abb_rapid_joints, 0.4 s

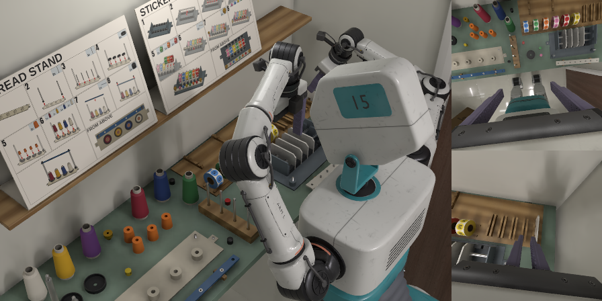R joints 92 78 -80 77 -92 74 -1, 548 -563 113, 46 1 -89, 0 -100 -1, 20. L joints 152 6 -103 80 -29 98 -108, 304 -26 345, 0 0 -100, 0 -100 0, 128. Torso joints 271. Base. Camera -378 977 1382, 49 -57 -66, -77 -64 -2
T_ROB_R: MoveAbsJ [91.8,77.6,-79.6,76.8,-91.6,74.4,-0.8], vmax, fine, tool0;
T_ROB_R: g_MoveTo 19.8;
T_ROB_L: MoveAbsJ [151.8,5.5,-102.6,79.9,-29.1,97.5,-108.5], vmax, fine, tool0;
T_ROB_L: g_MoveTo 128.0;
Set_torso [270.8];
Set_base [0.0,0.0,0.0];

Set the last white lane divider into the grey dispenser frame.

T_ROB_R: MoveAbsJ [89.3,70.6,-79.6,61.4,-90.5,70.9,-9.7], vmax, fine, tool0;
